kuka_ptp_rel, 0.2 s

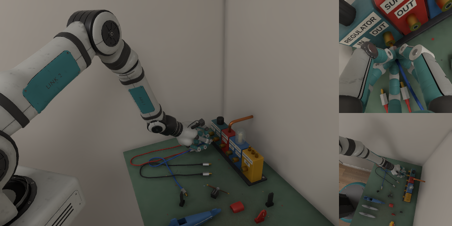R joints 10 63 93 60 -37 154, 710 -248 55, 50 -62 -61, -38 47 -79, 6, tips 0 -10 141, 10 -5 145, 9 8 144, -8 7 145, -8 -3 145. Torso joints 794. Base. Camera -115 -428 662, 81 33 -48, 32 -94 -9

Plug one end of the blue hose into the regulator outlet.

PTP_REL {A1 0.33, A2 0.59, A3 -1.01, A4 -0.30, A5 -0.25, A6 -0.25}
GRIP(2.8)
